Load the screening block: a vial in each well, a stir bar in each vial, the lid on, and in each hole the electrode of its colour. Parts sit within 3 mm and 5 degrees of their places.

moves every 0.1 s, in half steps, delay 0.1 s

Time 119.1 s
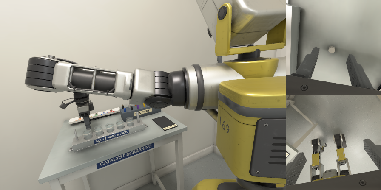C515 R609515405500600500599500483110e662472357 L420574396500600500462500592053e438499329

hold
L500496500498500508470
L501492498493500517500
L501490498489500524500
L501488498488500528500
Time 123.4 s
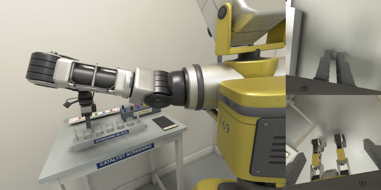C515 R609515405500600500599500483110e662472358 L420575395492600497462500592012e438496331

L500496500514500464500
L500502500514502464500
L500506500513502466500
L502506501513500466500
L502506501513500466500
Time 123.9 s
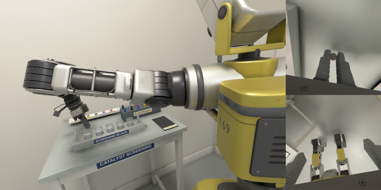C515 R609515405500600500599500483110e662472358 L420575395525596510462500593012e438500328

L501506502515500467500
L501508502515500469500
L502506501511500474500
L502504501508500479500
L500502500503500488500
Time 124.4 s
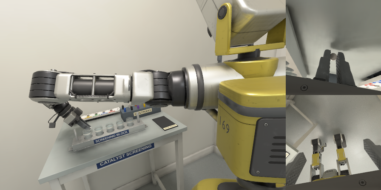C515 R609515405500600500599500483110e662472358 L420577396552583522462499593012e436507331

hold
hold
hold
L501508498
L501516498
L500516500
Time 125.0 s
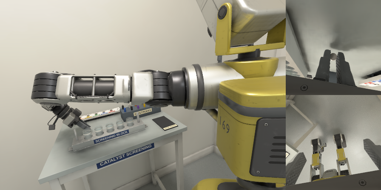C515 R609515405500600500599500483110e662472358 L420577396554581522462500593012e436509332

L500510500
L500504500
L500502500
hold
hold
L500500500500500500510
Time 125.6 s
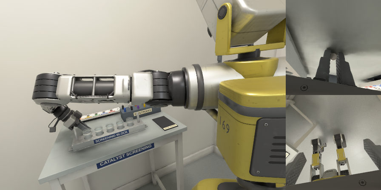C515 R609515405500600500599500483110e662472358 L420580396554581522462500593012e435509333

hold
hold
hold
L500498500
L500490500
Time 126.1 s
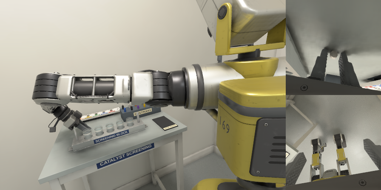C515 R609515405500600500599500483110e662472358 L420580396554581522462500593022e435509333

L500480500
L500474500e501500490
L500474500
L500482500
hold
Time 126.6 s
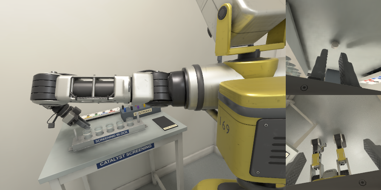C515 R609515405500600500599500483110e662472358 L420574396554581522462500593022e436509331

hold
L500500500
L500500500499500502500
L500498500497500510500
L500494500493500517500
L502492501489500524500
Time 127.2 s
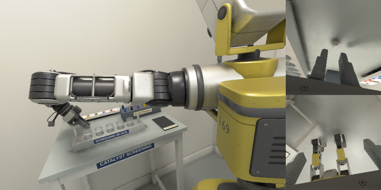C515 R609515405500600500599500483110e662472358 L420574396550584521462500593022e436508330

L502494501485500531500
L500494500485500533500
L500492500487500534500
L500492500487500534500
L500492500487500532500
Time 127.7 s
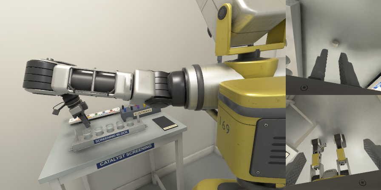C515 R609515405500600500599500483110e662472358 L420572396522597509462500593022e438500328

L500494500487500532500e503486503
L502494501487500534500
L501494502487500534500
L500494500485500533500
L500498500485500531500
